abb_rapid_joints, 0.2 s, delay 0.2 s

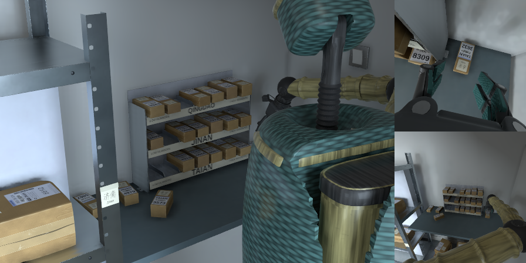R joints 98 51 70 71 -87 -52 14, 985 -475 131, 45 6 -89, 13 -99 0, 73. Torso joints 641. Base. Camera -758 664 910, 85 -40 -35, -43 -90 -1
MoveAbsJ [98.2,51.0,69.6,71.4,-86.6,-52.1,13.7], vmax, fine, tool0;
g_MoveTo 73.3;
Set_torso [641.4];
Set_base [0.0,0.0,0.0];

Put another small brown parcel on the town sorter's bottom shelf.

MoveAbsJ [96.5,49.5,69.1,68.5,-86.3,-49.8,13.2], vmax, fine, tool0;
